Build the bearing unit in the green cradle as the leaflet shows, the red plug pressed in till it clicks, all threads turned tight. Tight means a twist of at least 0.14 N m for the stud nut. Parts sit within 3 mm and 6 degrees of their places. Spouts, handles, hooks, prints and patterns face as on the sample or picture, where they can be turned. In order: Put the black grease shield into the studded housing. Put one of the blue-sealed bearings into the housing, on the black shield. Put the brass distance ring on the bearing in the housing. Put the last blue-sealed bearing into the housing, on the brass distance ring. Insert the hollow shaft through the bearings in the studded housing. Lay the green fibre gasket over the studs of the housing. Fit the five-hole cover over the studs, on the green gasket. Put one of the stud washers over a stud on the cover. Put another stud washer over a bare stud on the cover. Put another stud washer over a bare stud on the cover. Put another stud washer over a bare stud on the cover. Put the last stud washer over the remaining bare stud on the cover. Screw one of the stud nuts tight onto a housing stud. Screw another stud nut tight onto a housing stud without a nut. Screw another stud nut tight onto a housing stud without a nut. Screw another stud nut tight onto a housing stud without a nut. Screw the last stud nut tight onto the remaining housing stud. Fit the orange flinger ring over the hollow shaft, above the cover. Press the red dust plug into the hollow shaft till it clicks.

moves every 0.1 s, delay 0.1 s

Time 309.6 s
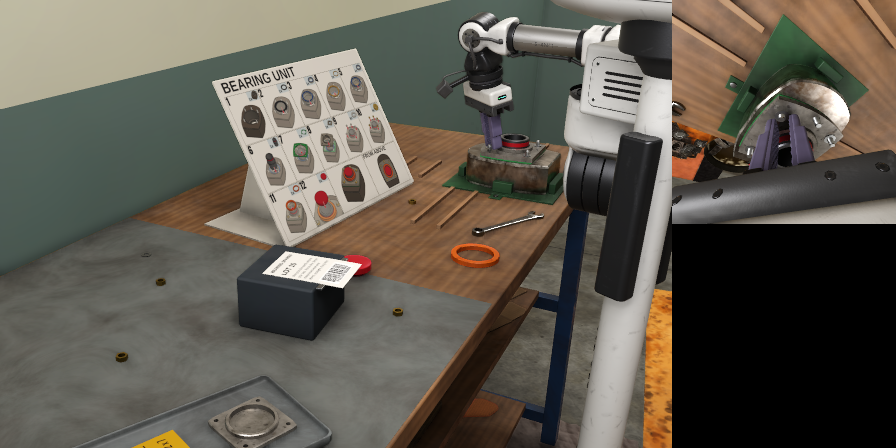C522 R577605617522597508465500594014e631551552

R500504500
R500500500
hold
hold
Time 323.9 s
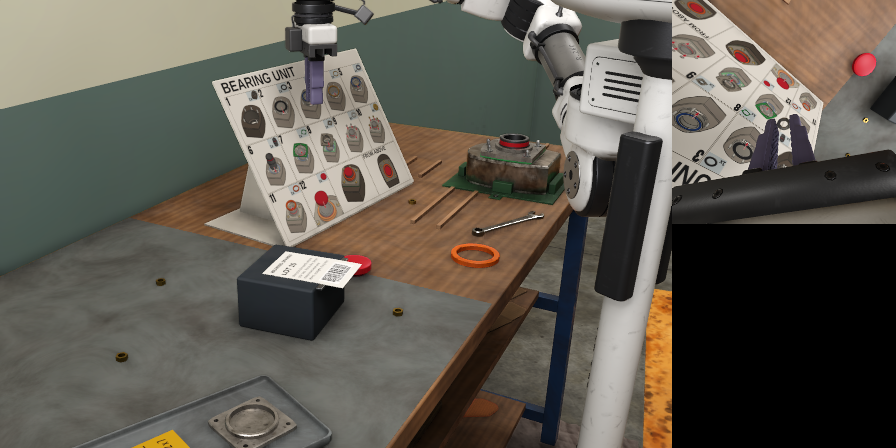C522 R490570564500600500530500405015e578530556

R550501533500510499500e543502499
R550500534500511499500
R549500535500511500500
R549500536500511500500
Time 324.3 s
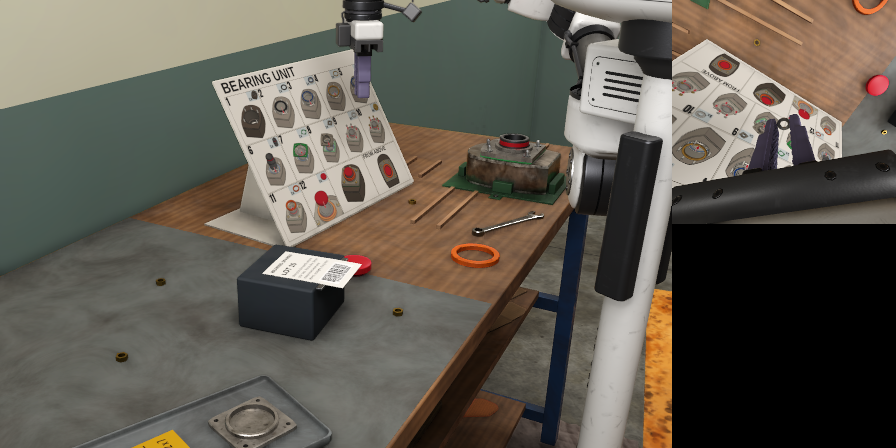C522 R510570577500600500516500401015e596530556

R548500537500510500500
R547500538500510499500
R546500538500510500500
R546501538500511500500e521507496
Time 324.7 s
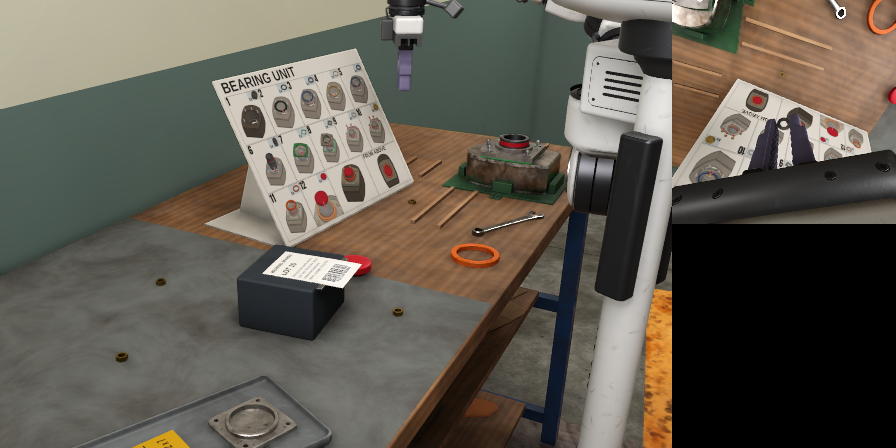C522 R530570592500600500502500400015e609531554

R546505538501511500500e520509497
R546509538501511499500e517510498
R545516536500512499500
R544522534500512500500
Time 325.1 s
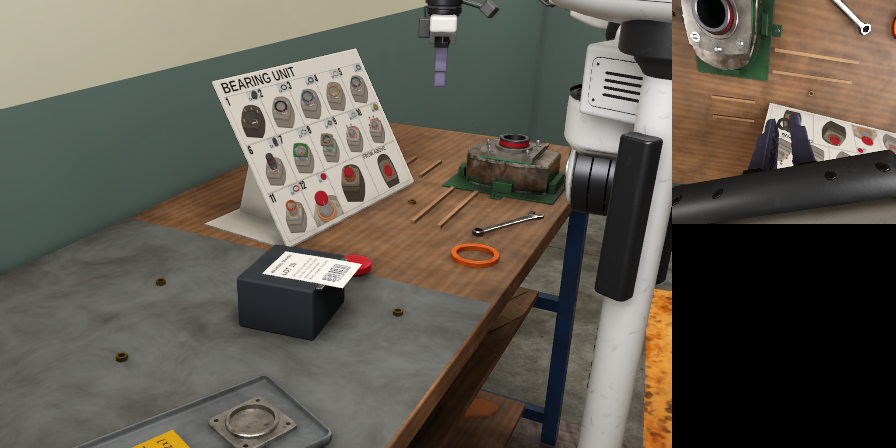C522 R548572607500600500486500401015e617534553

R542529532500512500500
R539534529501512500500
R535539525501511500500e513514500
R531541522501510500500
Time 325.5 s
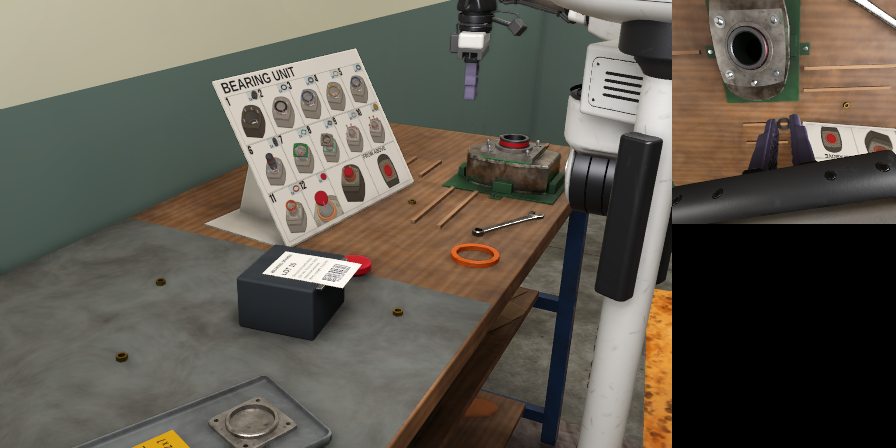C522 R565582620500600500470500405015e623540553

R523533516500508500500
R514524510500506500500
R506512504
hold
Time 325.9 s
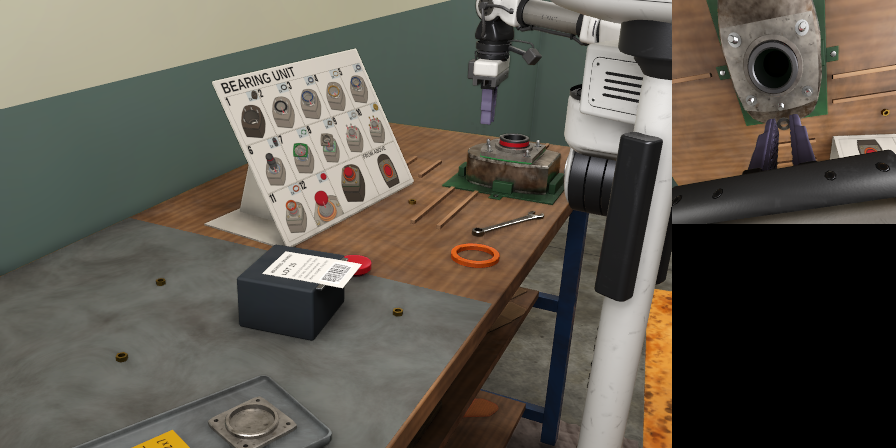C522 R575596627500600500459500409015e626546553

hold
hold
R500501499
R501503499
R501505499500500499500
